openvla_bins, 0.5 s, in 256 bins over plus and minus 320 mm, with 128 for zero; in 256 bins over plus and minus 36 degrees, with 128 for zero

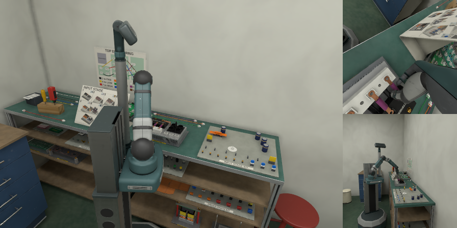R -165 61 1589, 53 75 41, -80 28 53, 9, tips 15 29 125, 15 63 125, 7 44 67. Base. Camera 867, 4 -89 -45

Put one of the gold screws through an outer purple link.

124 117 122 128 125 126 21 128 128 128 128 128 128 128 128 129 128 128 128
